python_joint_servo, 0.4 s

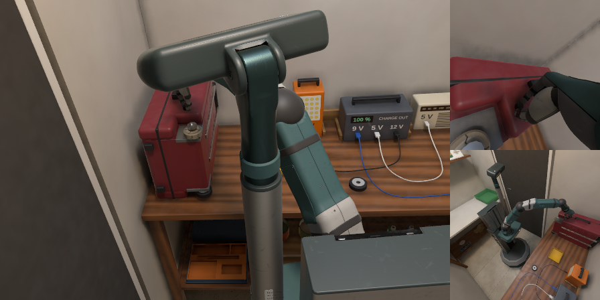R joints -30 33 61 49 0, 644 359 1016, 0 0 -100, 86 51 0, 7, tips 15 30 124, 16 59 126, 7 45 63. Torso joints 462. Base. Camera -428 194 1643, 79 4 -61, -2 -99 -10
arm.servo_j([-0.529, 0.572, 1.066, 0.858, -0.004])
arm.gripper.move(0.007)
arm.move_thumb(0.015, 0.030, 0.124)
arm.move_index(0.016, 0.059, 0.126)
arm.move_middle(0.007, 0.045, 0.063)
torso.move(0.462)
base.move(0.000, 0.000, 0.000)

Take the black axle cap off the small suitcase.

arm.gripper.move(0.030)
arm.move_thumb(0.015, 0.018, 0.125)
arm.move_index(0.015, 0.081, 0.124)
arm.move_middle(0.007, 0.044, 0.068)
